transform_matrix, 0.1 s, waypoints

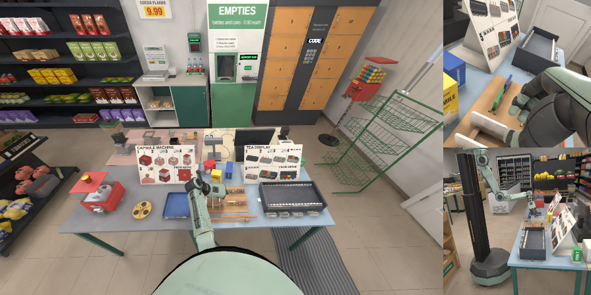R 614 79 100, 29 4 -96, 12 -99 0, 24, tips 20 35 149, 31 77 150, 8 78 150, -13 48 79. Base. Head 6 43. Camera 113 8 975, 73 7 -68, 10 -100 0
matrix: 0.951 0.116 0.285 0.614 0.110 -0.993 0.036 0.079 0.288 -0.003 -0.958 0.100; gripper: 0.024; thumb: 0.020 0.035 0.149; index: 0.031 0.077 0.150; middle: 0.008 0.078 0.150; ring: -0.013 0.048 0.079
base: 0.000 0.000 0.000
head: 0.099 0.752

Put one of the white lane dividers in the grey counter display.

matrix: 0.947 0.124 0.295 0.623 0.117 -0.992 0.039 0.073 0.298 -0.003 -0.955 0.093; thumb: 0.020 0.034 0.149; index: 0.031 0.078 0.150; ring: -0.013 0.048 0.080
base: 0.000 0.000 0.001
head: 0.099 0.754
